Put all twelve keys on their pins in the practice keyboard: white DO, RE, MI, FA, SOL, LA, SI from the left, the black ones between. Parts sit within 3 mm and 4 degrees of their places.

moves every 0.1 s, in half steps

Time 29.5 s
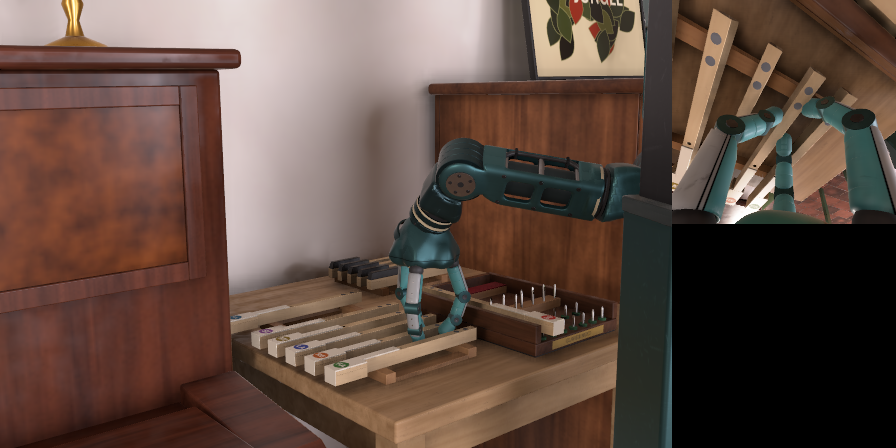C510 R529583513500600500560500420028t500490653i525514653m475514653e605528489

hold
R500488500
R500474500
R500454500499504502500
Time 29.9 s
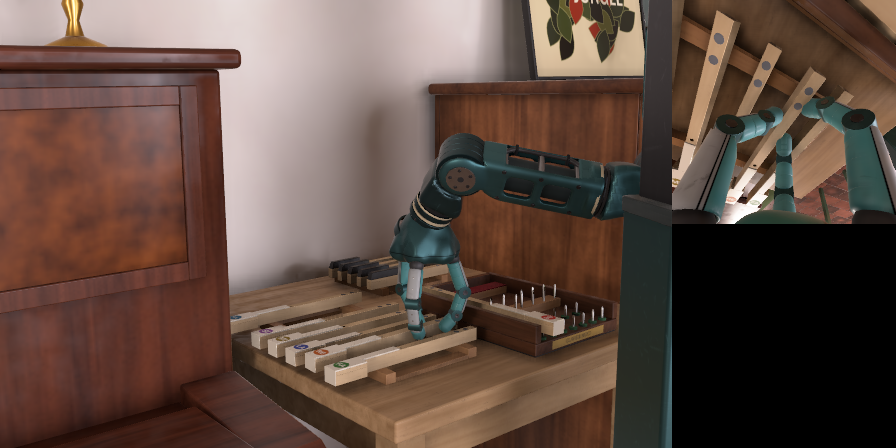C510 R529580513500600500560500420028t500490653i525514653m475514653e605528489

R502440501496512502500
R507442508491534508500
R510454513486558514500
R512468517481580521500
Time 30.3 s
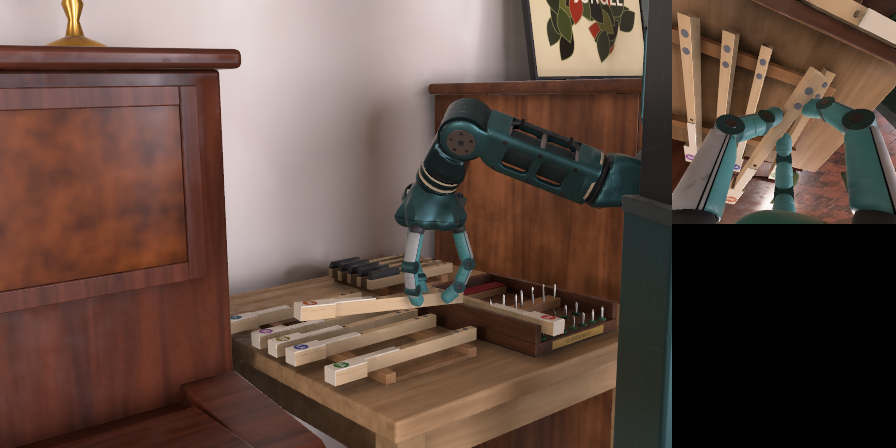C510 R530569514493600495539498408028t500490653i525514653m475514653e604528489

R511474522480592525500
R510480523479596529500
R510482523482598532500
R509486520484598536500
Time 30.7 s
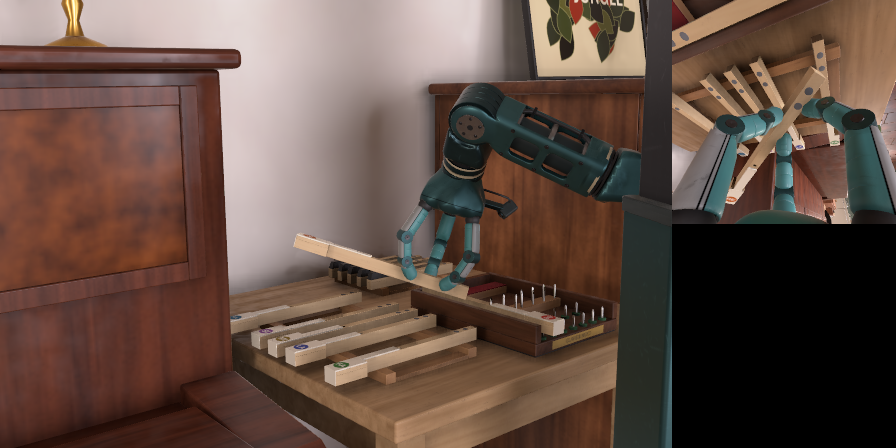C510 R532564519467594495473485405028t500490653i525514653m475514653e607528488

R509486520484596539500
R511490519486594540500
R511490519487594538500
R511492519487592538500
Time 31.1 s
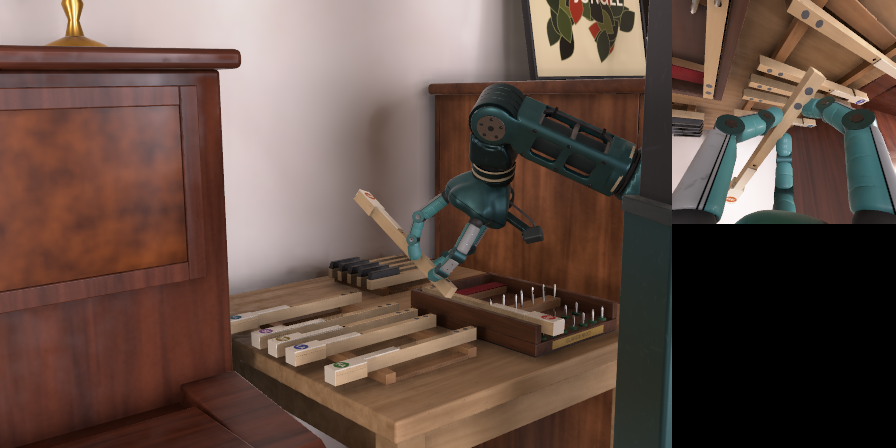C510 R534561523445581519425462446028t500490653i525514653m475514653e614527487

R512494520488592541500
R511496522488590541500
R511496522486590540500
R509496520484592539500
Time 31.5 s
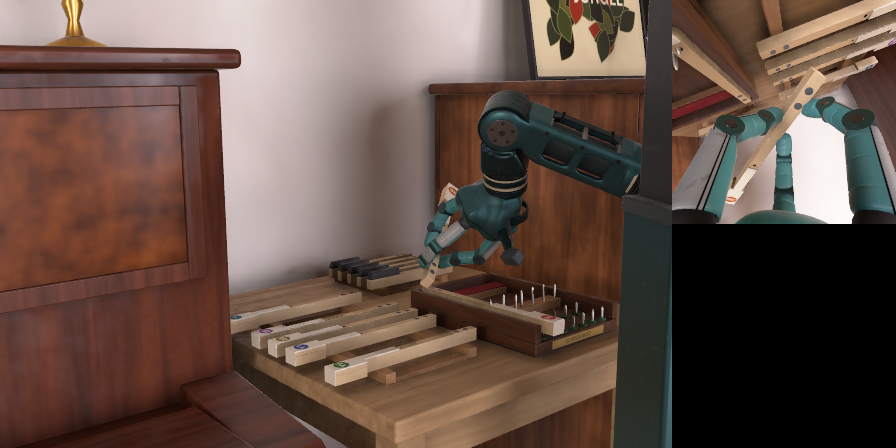C510 R537560529448566555426433511028t500490653i525514653m475514653e616527487

R508496522483594538500
R507496523481596536500
R505494522478596537500
R507496521475596534500
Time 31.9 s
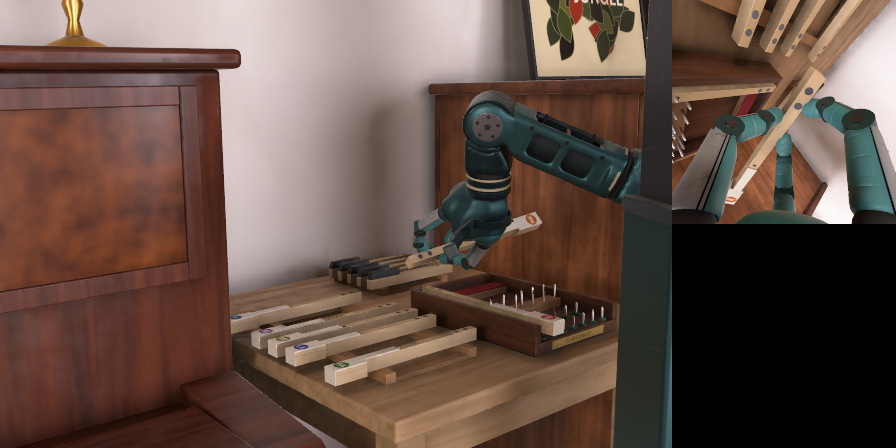C510 R539559534477564573473424558028t500490653i525514653m475514653e608528488

R509496520473596530500
R511498522468596528500
R511500522463596527500
R513506526457590525500
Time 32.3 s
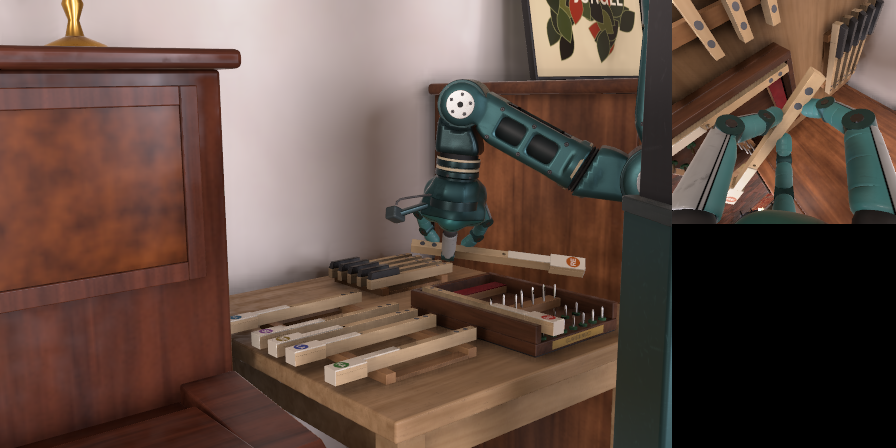C510 R542559538508577563529438573028t500490653i525514653m475514653e599528491

R516510528451580523500
R521516532446564523500
R522520530443548526500
R520524526451530530500
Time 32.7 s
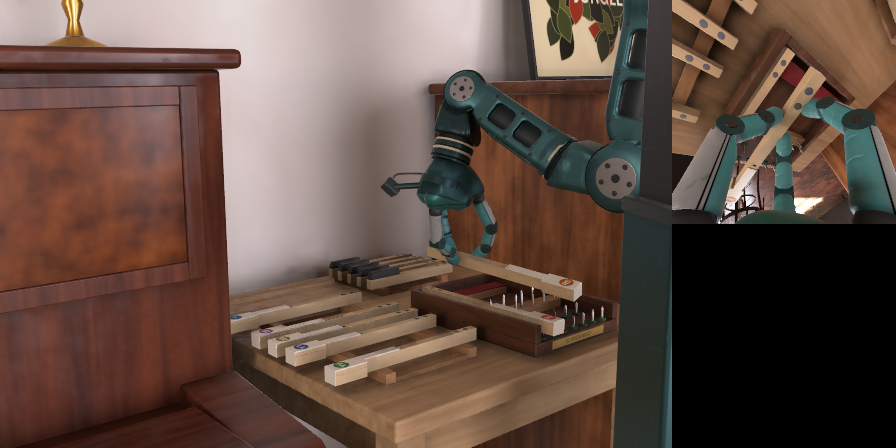C510 R546563542514597522572475564028t500490653i525514653m475514653e594527497

R517524521462518528500
R510524513478510521500
R503520505491504511500
hold
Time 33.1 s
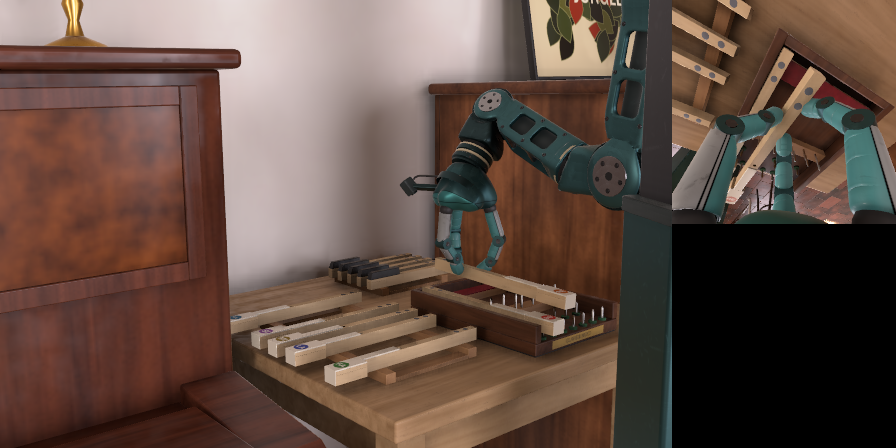C510 R548568545499600503580499560028t500490653i525514653m475514653e596527499

R500502500500500500500
hold
hold
R500508500501500496500
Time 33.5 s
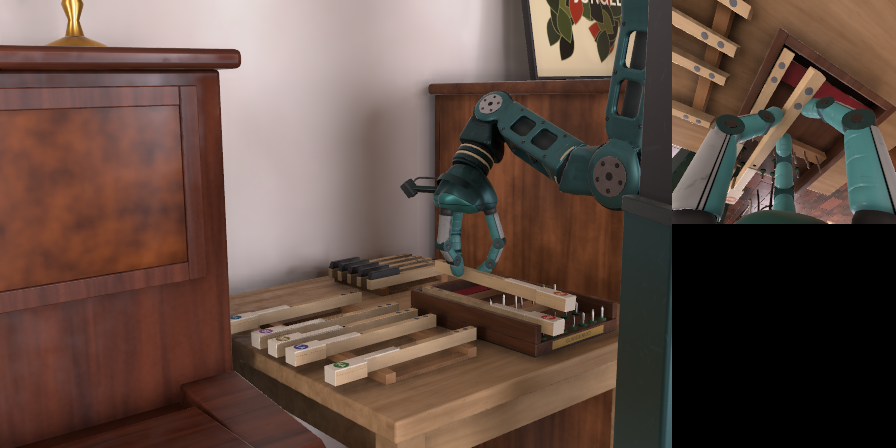C510 R548568545499600503580499560028t500490653i525514653m475514653e596527499

R500514500503500492500
R500514500
R500512500
R500512500
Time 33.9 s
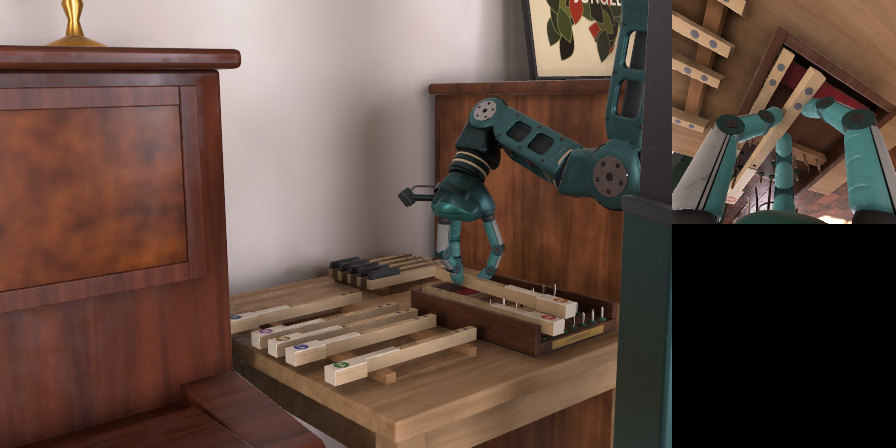C510 R548571545502600504580496560028t500490653i525514653m475514653e596527499

R501512498502500501500
R501510498503500502500
R501508498505500504500
R501506498
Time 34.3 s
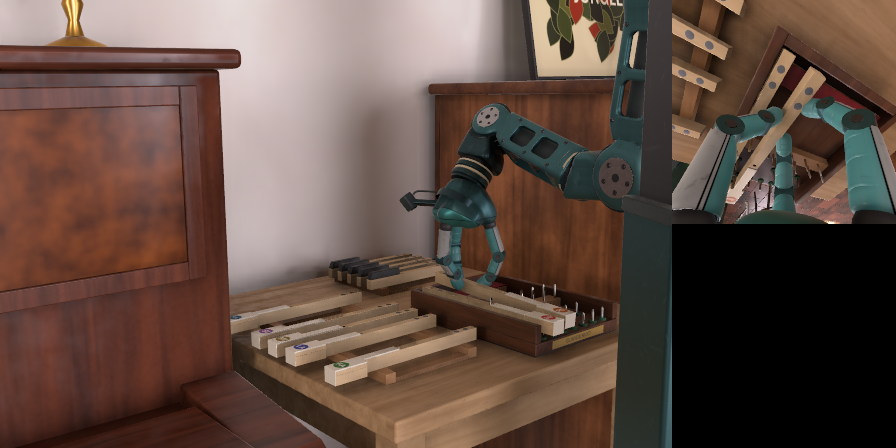C510 R548574545500600507580496560028t500490653i525514653m475514653e597528497

hold
R500500500
hold
Rt500497499i505503500m495503500
Rt500496499i504502499m496502499
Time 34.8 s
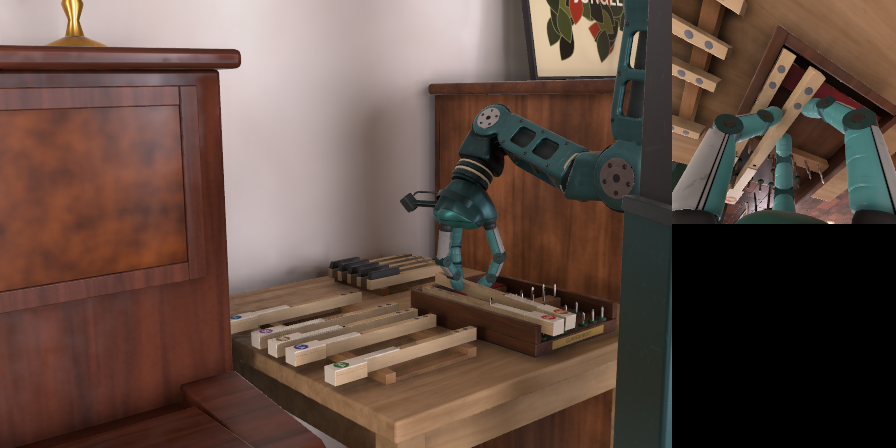C510 R548574545500600507580496560032t500488652i526515653m474515653e597528496

Rt500496499m496502499
Rt500496499i505503500m495503500
Rt500494500i503502500m497502500
Rt500495501i501501500m499501500
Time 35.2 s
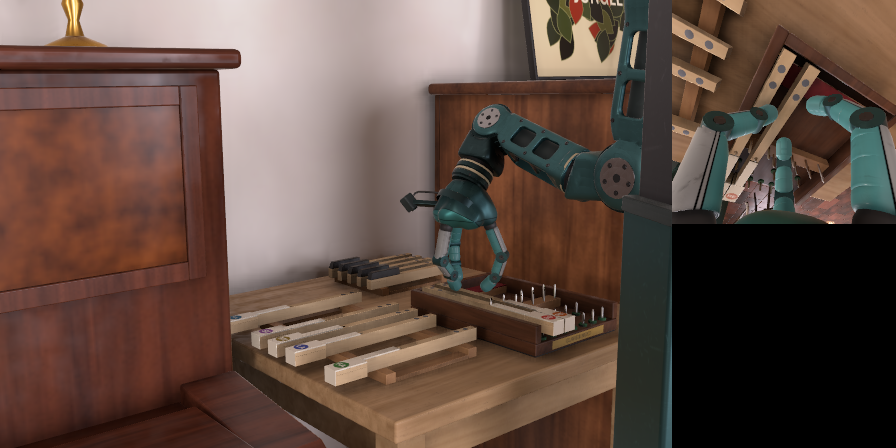C510 R548574545500600507580496560043t500482652i531518652m469518653e597528496

hold
hold
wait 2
R500490500
R498482499504494501500
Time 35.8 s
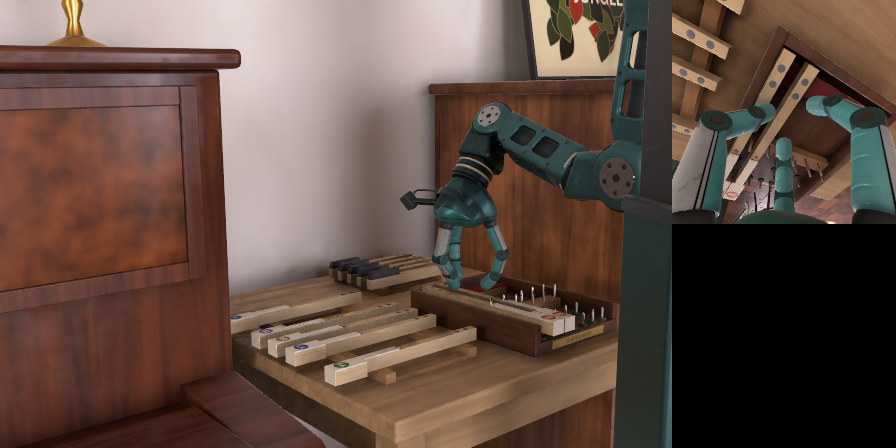C510 R548572545500600507580496560043t500480652i530518652m469518652e597528497

R495474496513478503500
R492474494523458506500
R485482490535436510500
R478490485544418512500
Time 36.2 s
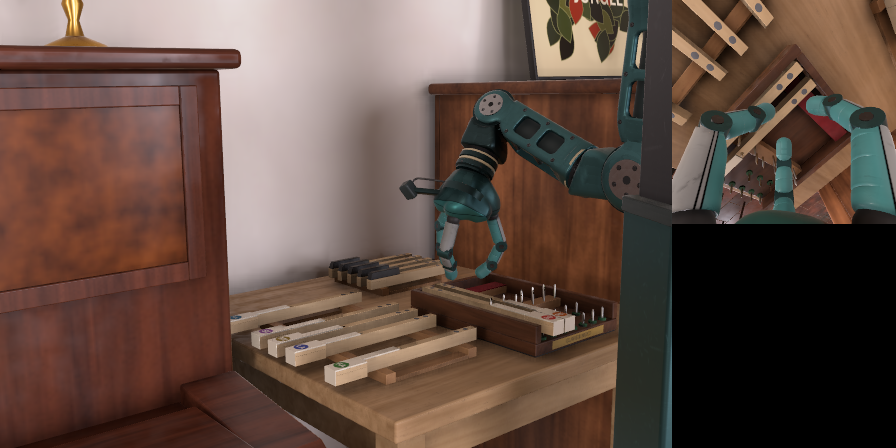C510 R546568544489596526554484583043t500480652i530518652m469518652e598528493

R475492483547408512500
R477492484548404510500
R476494486549404509500
R476494488549406506500
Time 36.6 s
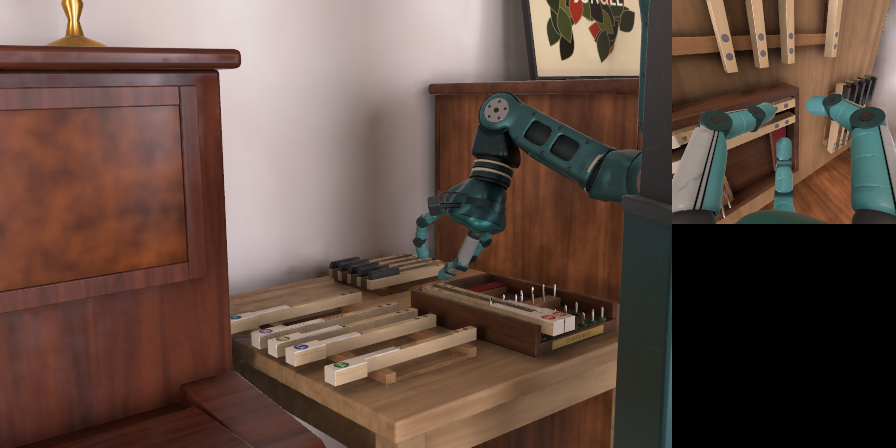C510 R539566541459582541493453588043t500480652i530517652m469518652e604528487

R476494488547406502500
R476496488546406501500
R479498488545404498500
R479498488545404495500
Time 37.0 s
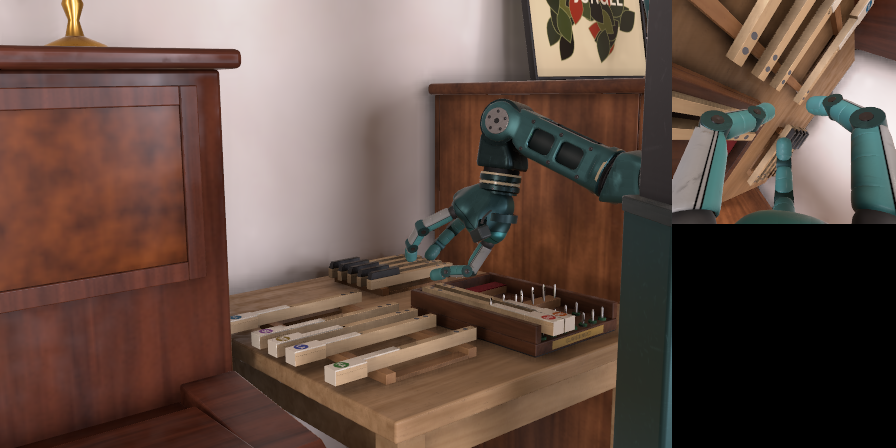C510 R534565539435570528443430543043t500480652i530517652m469518652e607528484

R477498487545402492500
R476500488544402489500
R476502488544402484500
R476502488545404482500
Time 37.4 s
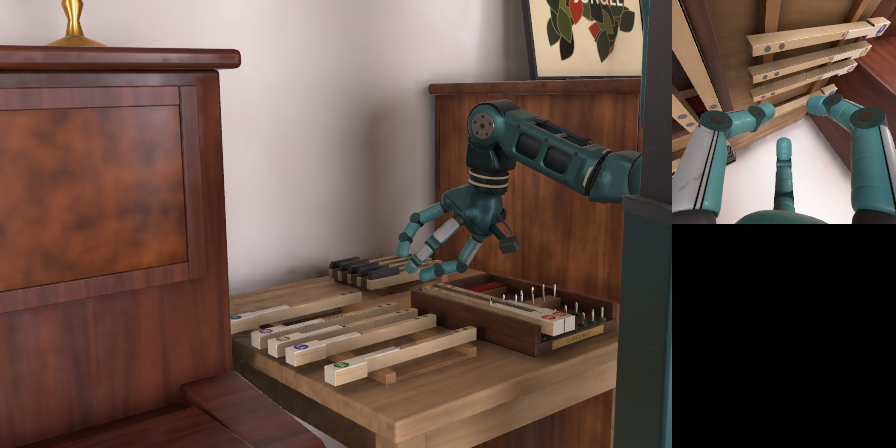C510 R529565536431573501430434472043t500480652i530517652m469518652e604528487

R475504490543404481500
R475506490543404478500
R477506490543404475500
R479508488541404474500
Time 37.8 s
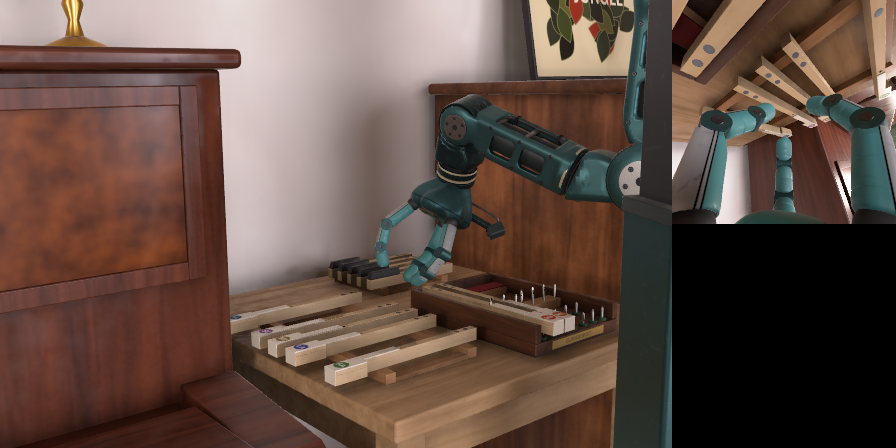C510 R524567533452586483463463415043t500480653i530517652m469518652e598528492

R477510487540406473500
R476512486541404471500
R476514486540404473500
R476516486537408473500
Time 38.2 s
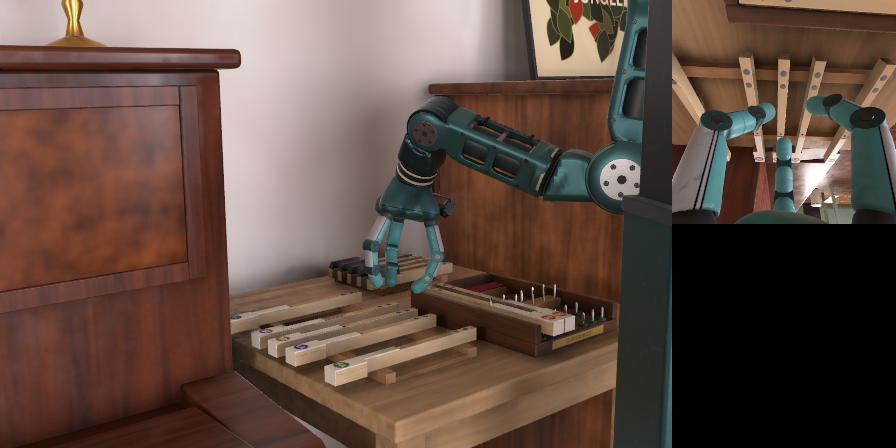C510 R520570531485598487526491404043t500480653i530517652m469518652e592527494

R479520488532422477500
R482524491527438483500
R489522494516464490500
R497516498505484497500
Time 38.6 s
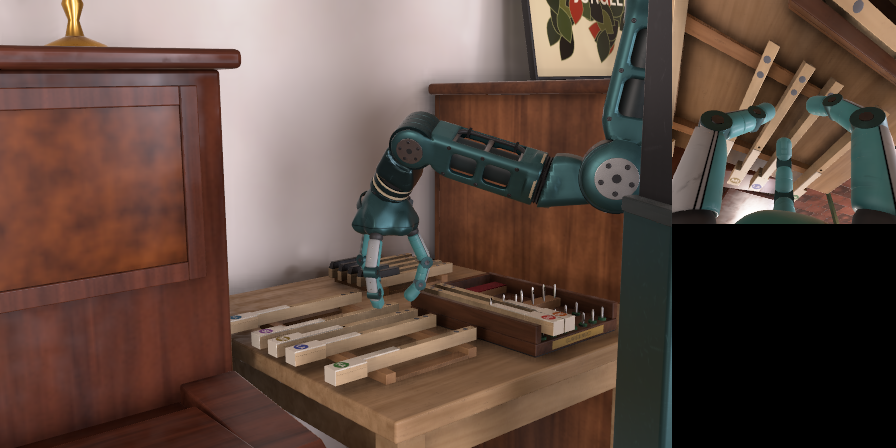C510 R517574530501600500560500420043t500480653i530517652m469518652e589527494

R500510500
hold
hold
hold
R500514500
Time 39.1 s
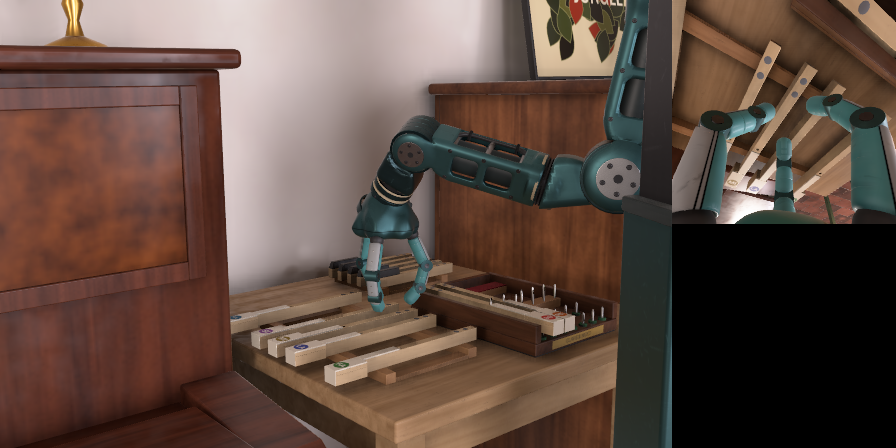C510 R517575530500600500560500420043t500480653i530517652m469518652e589527494

R500528500
R500530500
R500524500502500501500
R500518500
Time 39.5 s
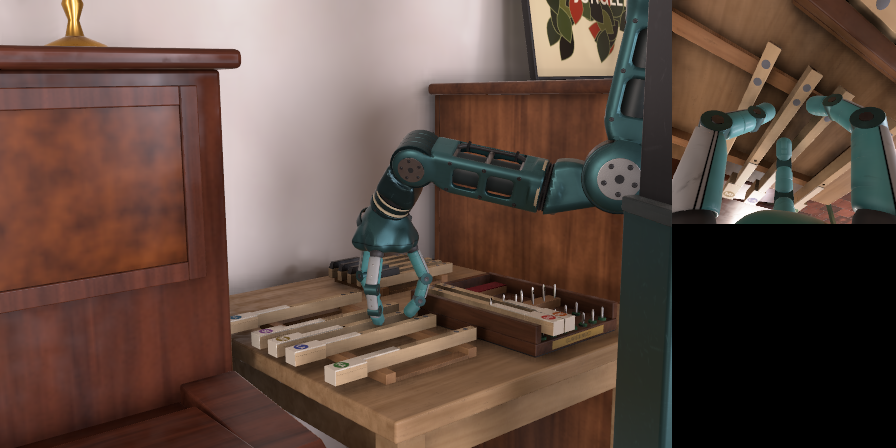C510 R517581530500600500560500420043t500480653i530517652m469518652e590527494

R500512500
R500506500
hold
hold
Rt500505500i496497500m505497500
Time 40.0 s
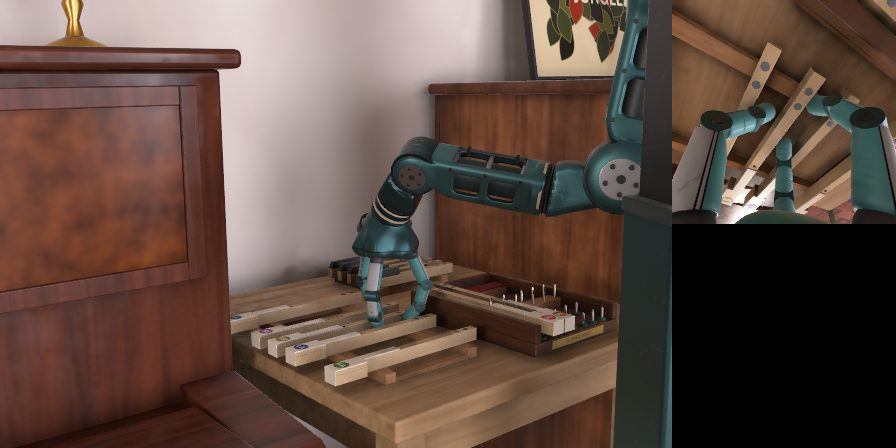C510 R517583530500600500560500420043t500480653i530517652m469518652e590527494

hold
Rt500505500i496497500m505497500
Rt500506500i496498500m504498500
Rt500507499
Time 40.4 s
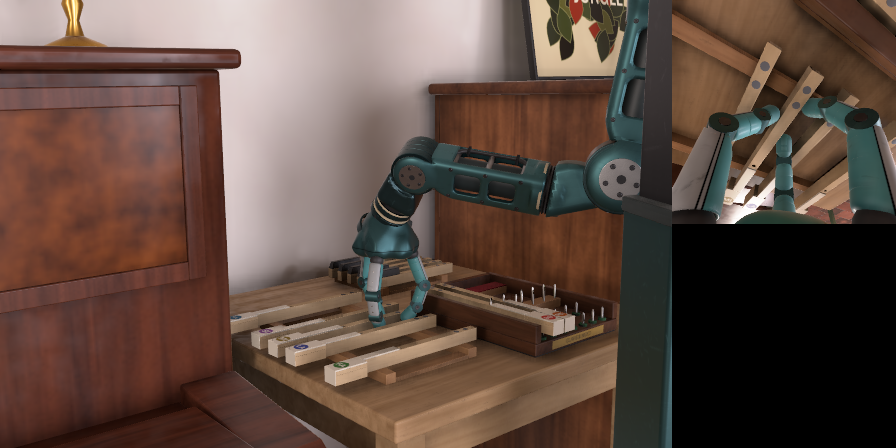C510 R517583530500600500560500420032t500486653i526515652m475515653e590527494

Rt500508498
Rt500509497i498499500m504498499
Rt500509497i496498500m505497499
Rt500509497i495497500m506496499
Rt500511495m507496498
Rt500512494i494496498
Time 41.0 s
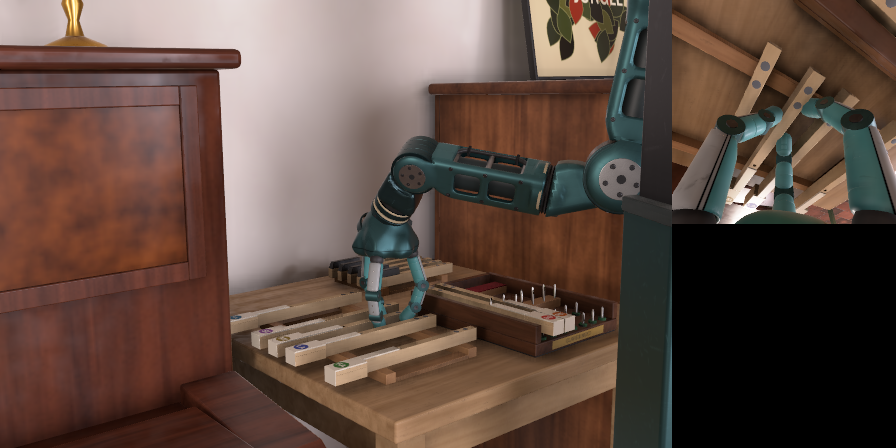C510 R517582530500600500560500420028t500489654i525514654m475514653e590527494

Rt500514492
R500500500
R500490500
R500476500500502500500
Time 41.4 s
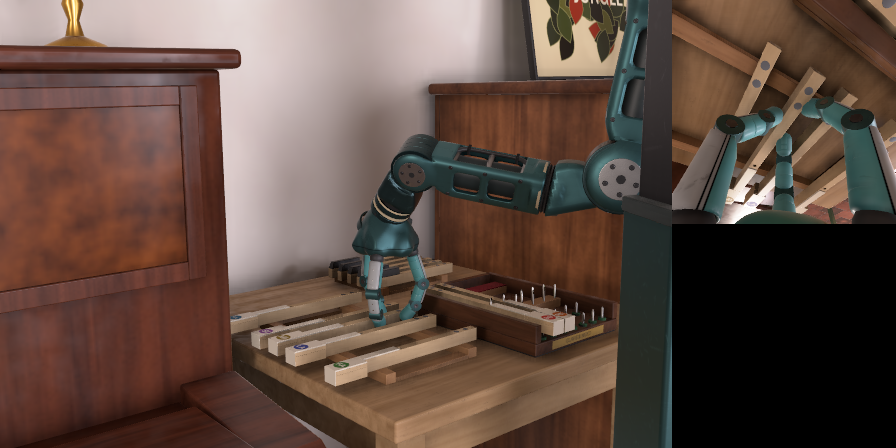C510 R517581530500600500560500420028t500490653i525514653m475514653e590527494

R500456500500504500500
R502442501497508500500
R509444505492528507500
R517454508486550512500
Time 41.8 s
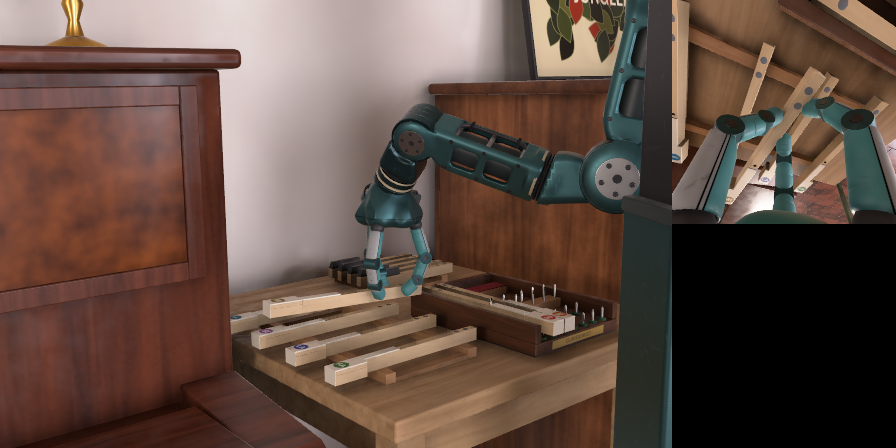C510 R518570530496600497548499412028t500490653i525514653m475514653e589527494

R520466511482572516500
R522474515480586522500
R520480516482594526500
R519482515483594528500
